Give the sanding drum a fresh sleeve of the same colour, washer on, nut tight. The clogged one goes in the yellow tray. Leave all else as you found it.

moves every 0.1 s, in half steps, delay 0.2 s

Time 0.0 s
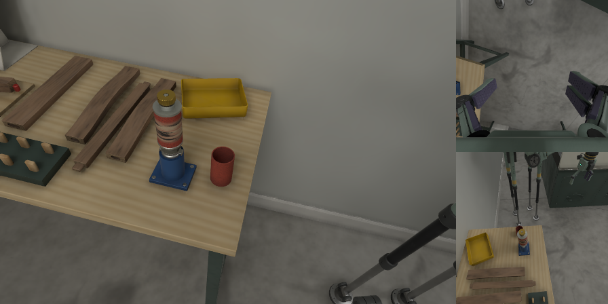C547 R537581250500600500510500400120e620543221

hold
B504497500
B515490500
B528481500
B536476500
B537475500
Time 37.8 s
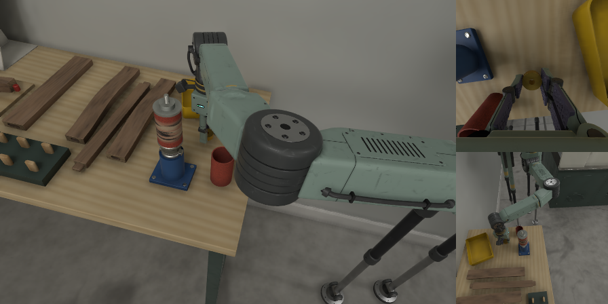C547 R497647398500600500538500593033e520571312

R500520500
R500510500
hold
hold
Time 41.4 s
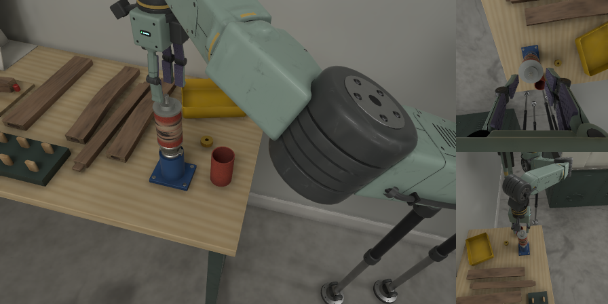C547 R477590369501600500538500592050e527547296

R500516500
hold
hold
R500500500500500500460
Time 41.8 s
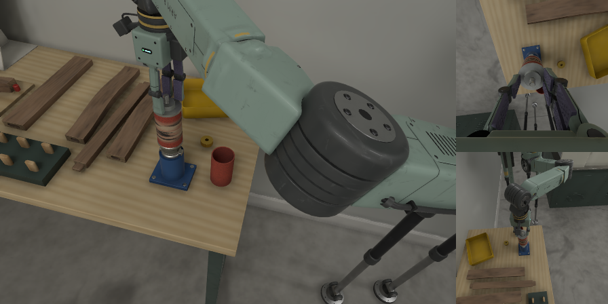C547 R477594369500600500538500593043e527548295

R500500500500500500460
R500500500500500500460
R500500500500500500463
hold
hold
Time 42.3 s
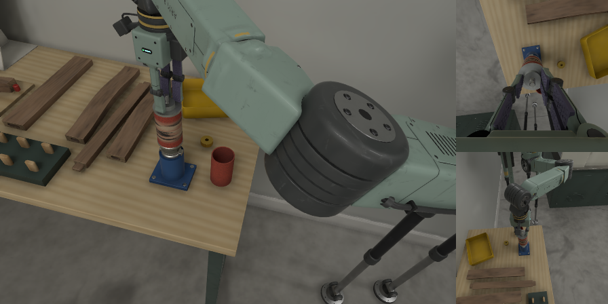C547 R477594369500600500538500593031e527548295

hold
hold
hold
hold
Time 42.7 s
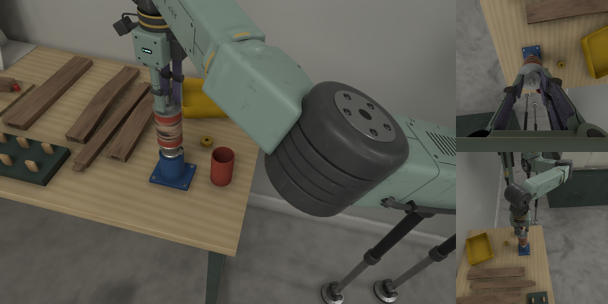C547 R477594369500600500538500593030e527548295

R500490500
R500478500
R502468502
R502462502
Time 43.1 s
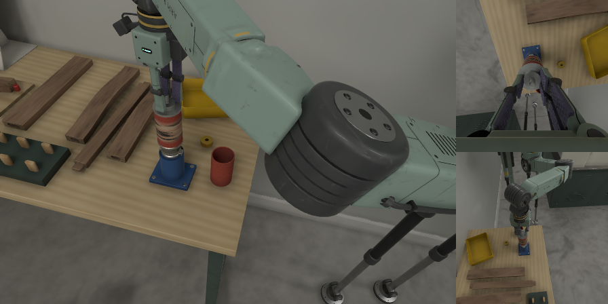C547 R477593369500600500538500593030e527548295

R500458500
R496460499
R483466493500502500500
R463472484500504500500
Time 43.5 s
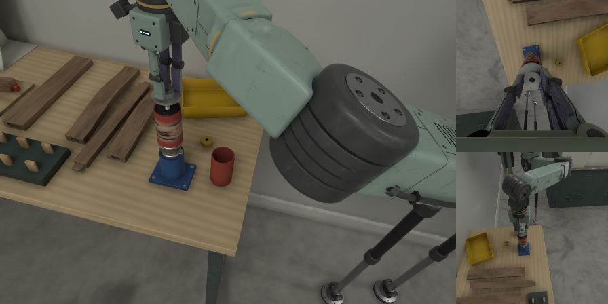C547 R477585369500600500538500592030e528545297

R434486471500508500500
R414506462500512500500
R414538462500514502500
R428566470500516502500
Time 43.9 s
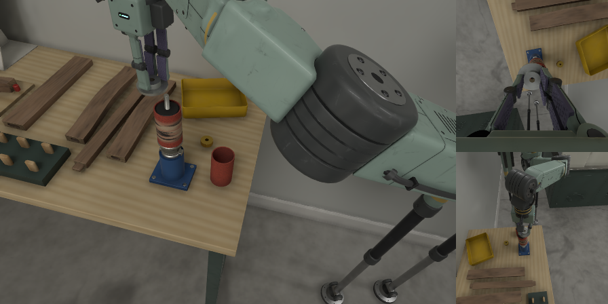C547 R467580364501600500542500591030e527544304

R448586479498516502500
R463600484498516502500
R474604488500514502500
R478606490500514502500
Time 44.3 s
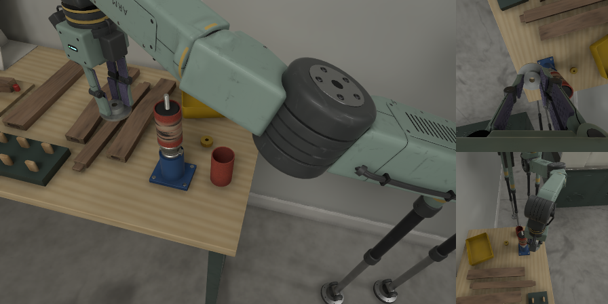C547 R453595358501600500552500585030e524554306

R480608491500514502500
R481606493500514500500
R480606491500514500500
R483606493500512502500
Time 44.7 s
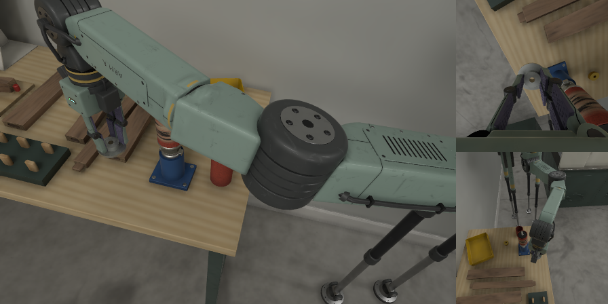C547 R448615356500600500560500580030e522562305

R487596496500508502500
R493586497
R498566498
R500542500
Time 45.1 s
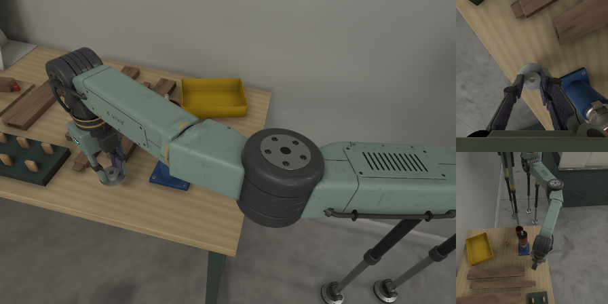C547 R445638355500600500567500574030e521574306

R500526500
R500520500
R500512500
hold
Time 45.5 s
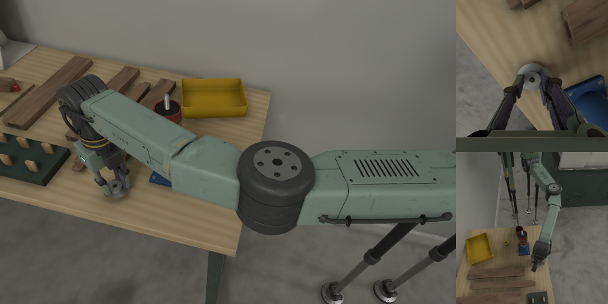C547 R444649355500600500567500574030e521579307

hold
R500502500500500500510
R500500500500500500520
hold
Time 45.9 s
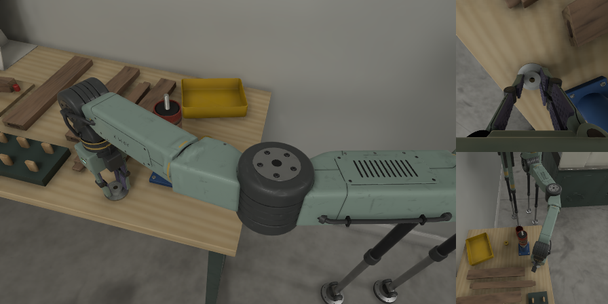C547 R444649355500600500567500574030e521580307

hold
hold
R500494498
R500476498503498504500
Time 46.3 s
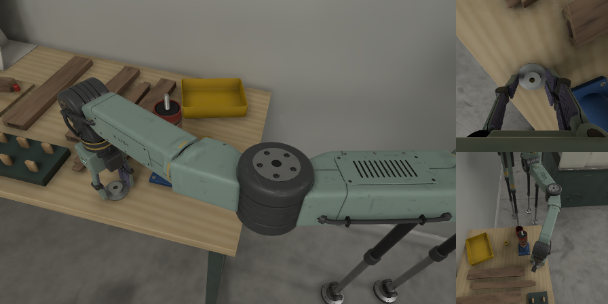C547 R444650355500600500567500574050e521580307

R500452500505496507500
R498424500506494509500
R498402500508492513500
R500394502511492514500
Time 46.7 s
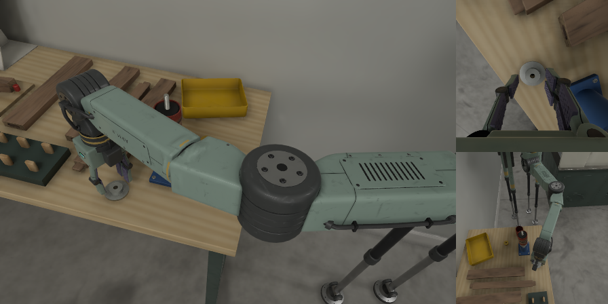C547 R444642354496600502565501576050e521577303

R500392500511492514500
R502392502511490514500
R507390503511490514500
R517392503511490516500
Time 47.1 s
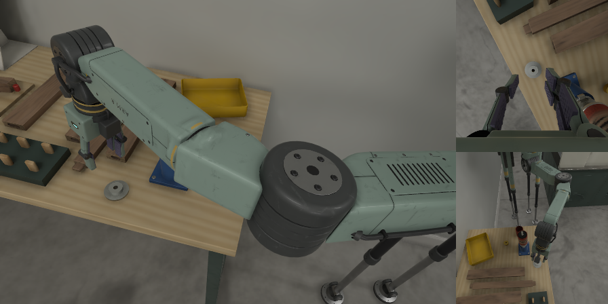C547 R444619355485598508560503580050e523566294

R525394504511488518505
R539402505513488518500e530460448
R556408508513488518512
R575430509511490516500
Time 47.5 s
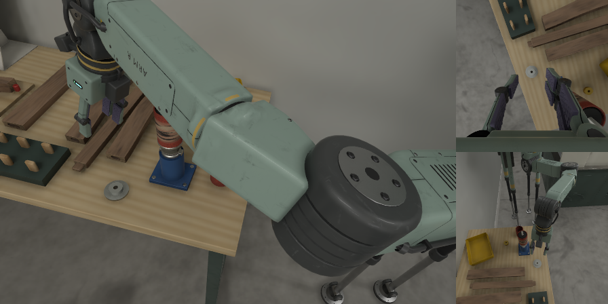C547 R449596355470594515553503585054e528555285

R590448515511490516513
R598470515511490514500
R604486514510492512513e534494451
R608498516510492512500e529504456
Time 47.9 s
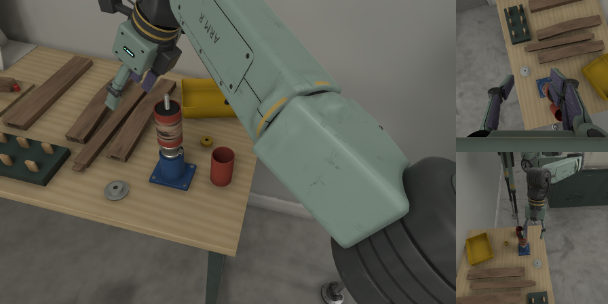C547 R466581358456588520545503589070e537546272

R596510518510490512507e525500467
R557542523508492509500
R513576526505496505500
R474594527
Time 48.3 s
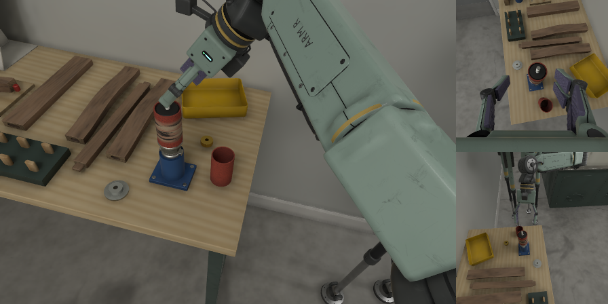C547 R487582362446581522538500592081e545545262

R455590524
R457578520
R464562514500500500493
R471548511
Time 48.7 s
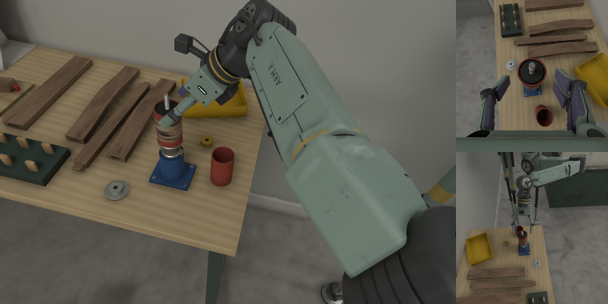C547 R482601367444580523537500593082e539551265

R477534508
R487516504
hold
R500500500
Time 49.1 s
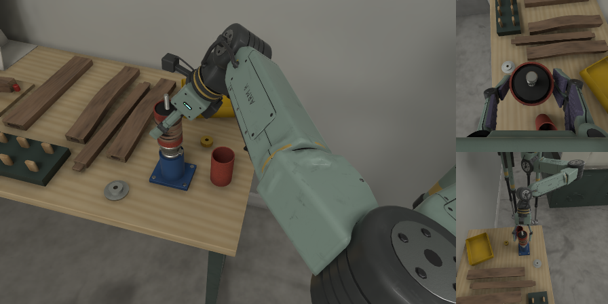C547 R476610369444580523537500593074e535557269

R500500500500500500460
R500500500500500500460
R500500500500500500460
R500500500500500500460
R500500500500500500460
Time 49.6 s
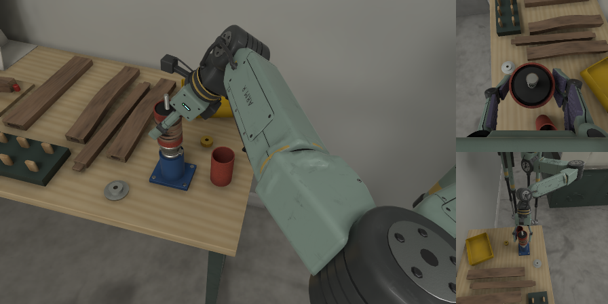C547 R476610369444580523537500593067e535558269

R500500500500500500460
R500500500500500500490
R500500500500500500490
R500500500500500500490
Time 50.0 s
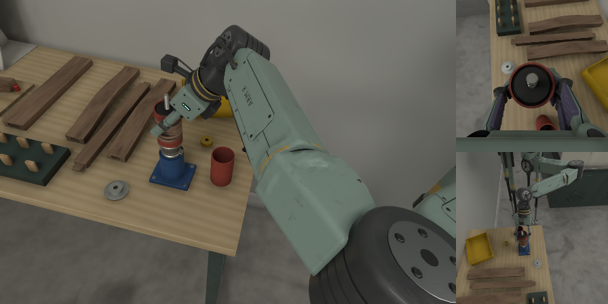C547 R476610369444580523537500593054e535558269

hold
hold
hold
R500478500
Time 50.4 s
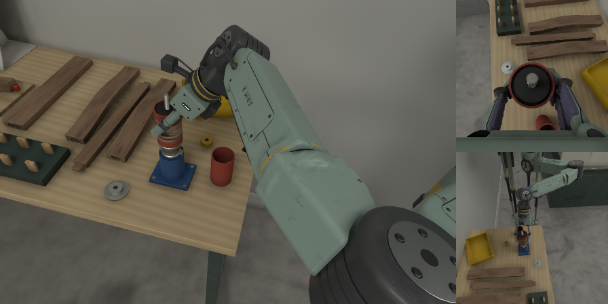C547 R476610369444580523537500593053e535558269

R500452500
R500428500
R500414500
R500410500
R500408502
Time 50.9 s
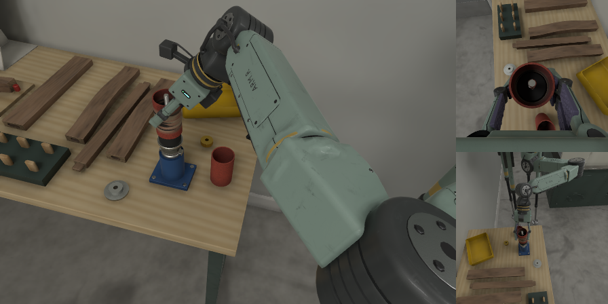C547 R476598370444580523537500593053e537551269

R505410517500502500500e496478521
R511420539500506500500e480498536
R520454568498510500500
R526488591498516502500
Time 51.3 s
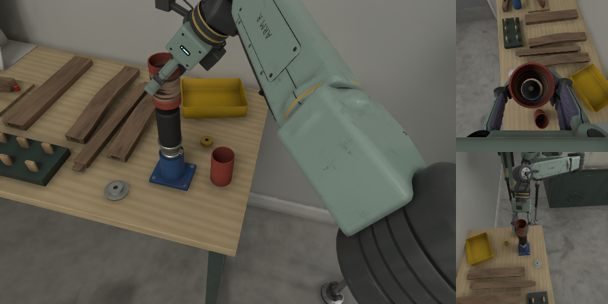C547 R477579372445580524539499592053e536546274

R530512600500516502500
R529528596502516500500
R528542593502518500500
R528552591500518500500
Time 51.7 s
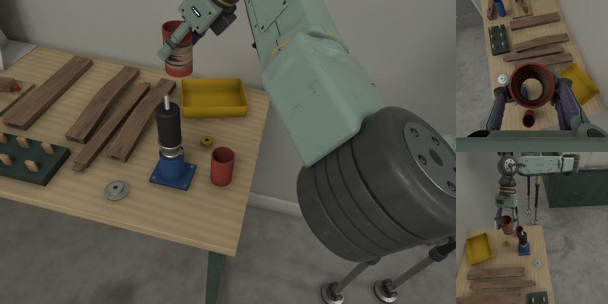C547 R481576389447580528547500588053e532545285

R528560589500518502500
R527564583502518502500
R526566581502518500500
R527566583502518500500
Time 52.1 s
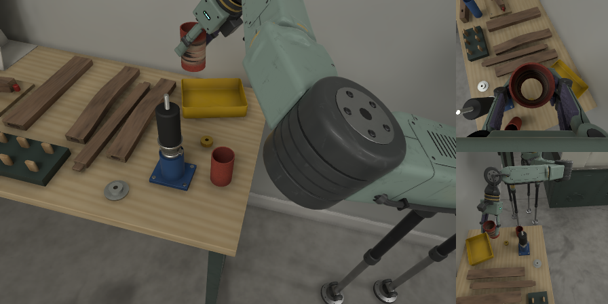C547 R487587408451580534558501582053e526549298

R527566583500518500500
R524568581500518500500
R523570575502518500500
R523576571502516500500
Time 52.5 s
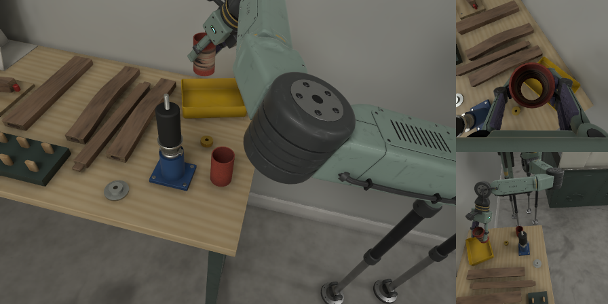C547 R493603428457580541569501572053e522558315

R518580556
R513582540500504502500
R506572525
R502548514
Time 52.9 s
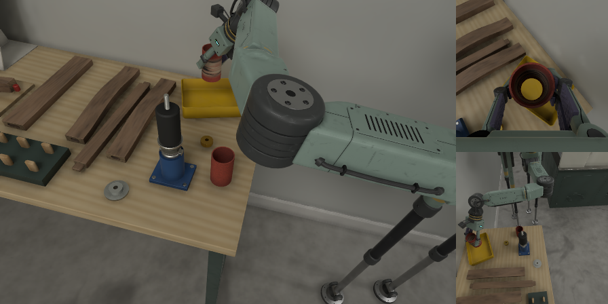C547 R498619442461580545575500566053e521568325

R501524504
hold
hold
hold
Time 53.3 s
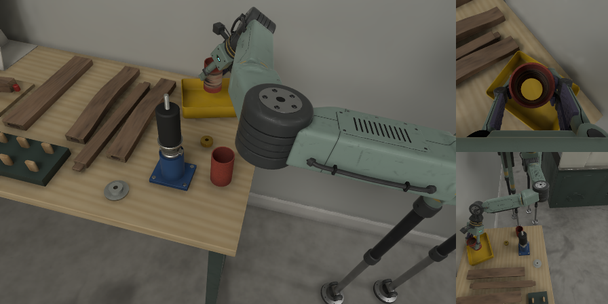C547 R498628445460580546576501565053e521572327

R500500500
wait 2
R500518500
R500536500
R500548500
R502548498
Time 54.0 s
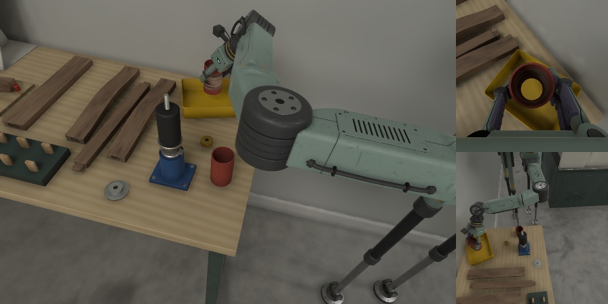C547 R498632445460580545576501565053e521574328

R502540500
R500528500
R500518500
R502514500
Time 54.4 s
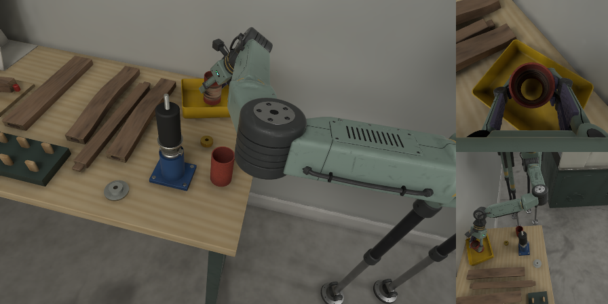C547 R498640445460580546576501565053e521578328

R500508500
R500506500
hold
R500506500500500500500
R500504500500500500515
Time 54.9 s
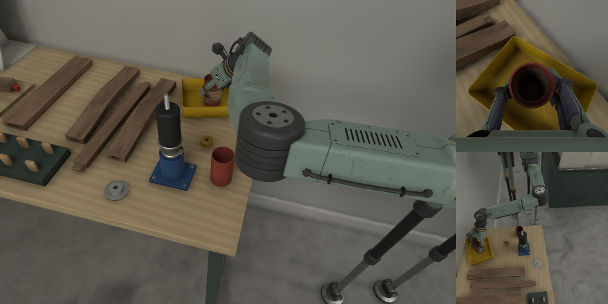C547 R499642445461580546576500565053e521579328

hold
R500500500500500500528
hold
hold
hold
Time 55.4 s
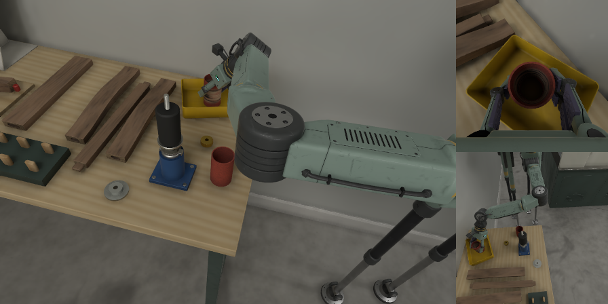C547 R499643445461580546576500565065e521580328

R500496500
R504478497
R505454493
R508430488
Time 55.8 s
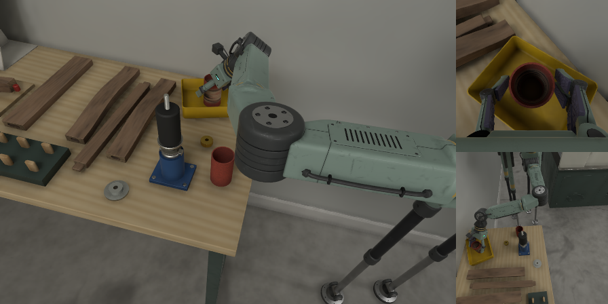C547 R499642445461580546576500565082e521579328

R509412484
R513408467500496500500
R513418447500494498500
R511440423498490498500
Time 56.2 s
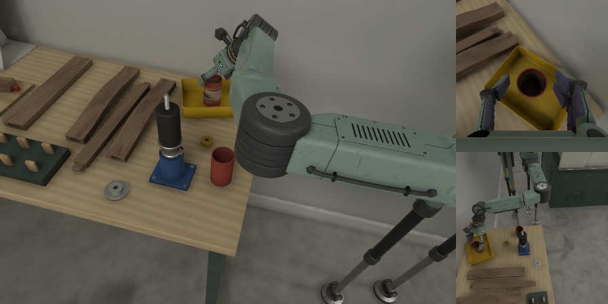C547 R500628443461580546576500565082e521572325

R510462405498486498500
R512478396498486498500
R512484396498486498500
R512494394497486496500e517482410
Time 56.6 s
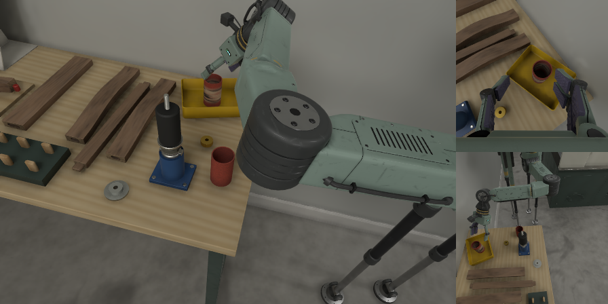C547 R503613424457580542570500571082e522562306

R514504394497488496500e522484407
R514512394498486498500e525494412
R516518394498482498500
R516524396497482496500
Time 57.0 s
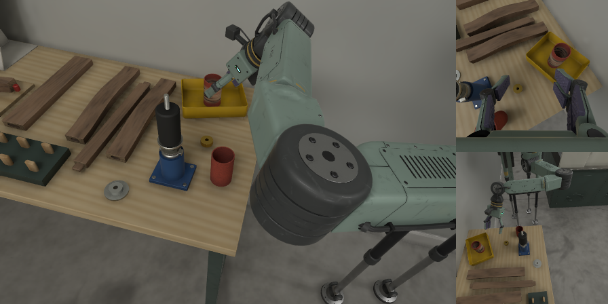C547 R506612405455581538564500577082e525560291

R515526400497484496500
R515530402497484496500
R516530408497484496500
R512524429498488498500
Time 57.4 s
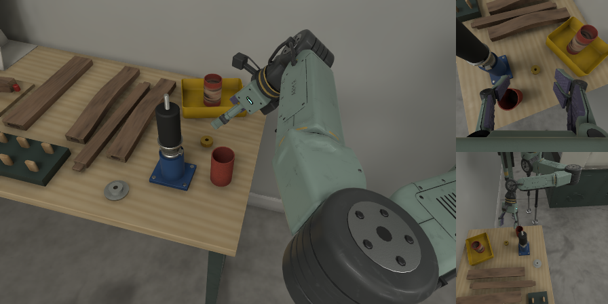C547 R510616382452582532555500584082e532561273

R508516452500492498500
R504510477
hold
R500500500498500500500
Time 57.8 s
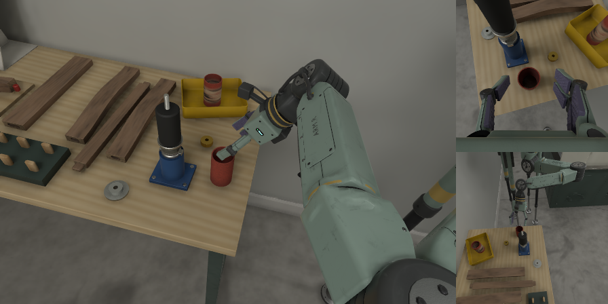C547 R513622366450583527546499589082e541564259

hold
R500500500
hold
hold
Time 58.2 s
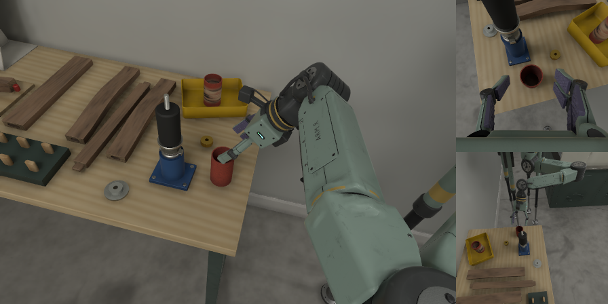C547 R513622366450583526546500589082e540564259

hold
R494520503
R490540504
R485560507
R483568507500500500497e488534510
R483564507
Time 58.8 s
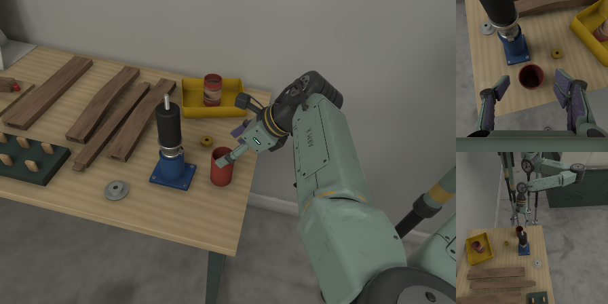C547 R511628366450583526546500589082e539566260

R485550507500500500493
R487536506
R489528506
R493518505
